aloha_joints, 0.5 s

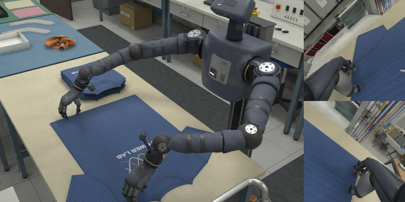R joints 70 45 -71 58 67 -51 15, 717 -386 827, 0 0 -100, 100 0 0, 40, tips 15 20 124, 21 74 126, 4 75 125, -12 75 122, -28 77 109. L joints 71 33 -75 68 51 -58 40, 717 222 826, 0 0 -100, -100 0 0, 40, tips 15 -20 124, 21 -74 125, 4 -74 125, -12 -75 122, -28 -77 109. Torso joints 624. Base. Camera 1155 974 1783, -47 -70 -54, -83 56 0
[1.245, 0.582, -1.313, 1.190, 0.897, -1.013, 0.698, 0.41, 0.015, -0.020, 0.124, 0.021, -0.074, 0.125, 0.004, -0.074, 0.125, -0.012, -0.075, 0.122, -0.028, -0.077, 0.109, 1.222, 0.778, -1.235, 1.010, 1.164, -0.882, 0.257, 0.41, 0.015, 0.020, 0.124, 0.021, 0.074, 0.126, 0.004, 0.075, 0.125, -0.012, 0.075, 0.122, -0.028, 0.077, 0.109, 0.624, 0.000, 0.000, 0.000]

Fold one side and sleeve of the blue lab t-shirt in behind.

[1.237, 0.578, -1.314, 1.180, 0.891, -1.002, 0.698, 0.42, 0.015, -0.019, 0.124, 0.021, -0.075, 0.125, 0.004, -0.074, 0.125, -0.012, -0.075, 0.122, -0.027, -0.077, 0.109, 1.211, 0.775, -1.235, 1.006, 1.159, -0.870, 0.259, 0.42, 0.015, 0.019, 0.124, 0.021, 0.074, 0.126, 0.004, 0.074, 0.125, -0.012, 0.075, 0.122, -0.027, 0.077, 0.109, 0.624, 0.000, 0.000, 0.000]
